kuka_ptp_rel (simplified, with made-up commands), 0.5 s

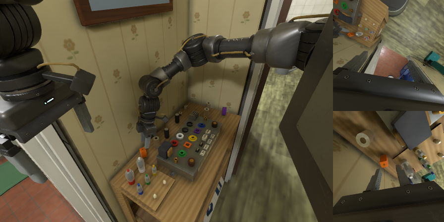R joints 80 37 -109 82 -50 -5 90, 589 -275 114, 17 17 -97, -70 71 0, 41. L joints 121 3 -111 79 -78 34 163, 559 62 453, 0 0 -100, 0 100 0, 110. Torso joints 876. Base. Camera 308 203 671, 26 -78 -58, -96 -28 -6

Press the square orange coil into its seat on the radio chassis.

R: PTP_REL {A1 -2.33, A2 -3.29, A3 -0.26, A4 -8.49, A5 1.94, A6 2.86, A7 -3.84}
L: PTP_REL {A1 -0.02, A2 -0.03, A3 -0.04, A4 -0.08, A5 0.01, A6 0.02, A7 -0.06}
